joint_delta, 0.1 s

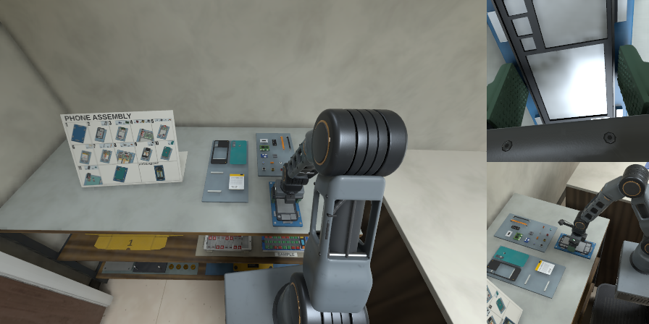R joints 8 24 130 0 16 -1, 429 -49 27, 17 -2 -98, -12 -99 0, 85. Torso joints 513. Base. Head -6 47. Camera 19 158 691, 68 -7 -73, -11 -99 0

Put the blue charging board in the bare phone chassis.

R500495502498502502508
